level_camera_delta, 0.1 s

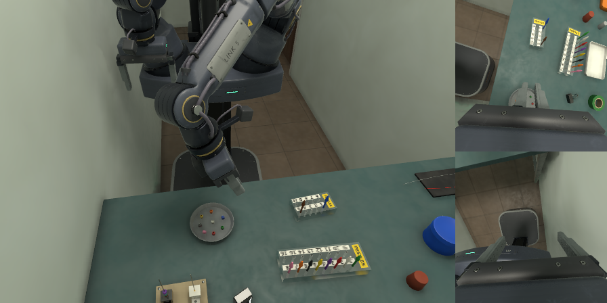R -206 412 663, 0 100 0, -100 0 -7, 110. L 19 476 369, 42 90 -3, 26 -16 -95, 14. Camera 599, 0 71 70, 100 0 0

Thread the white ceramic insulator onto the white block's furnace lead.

R500500500 L485514495503518495500
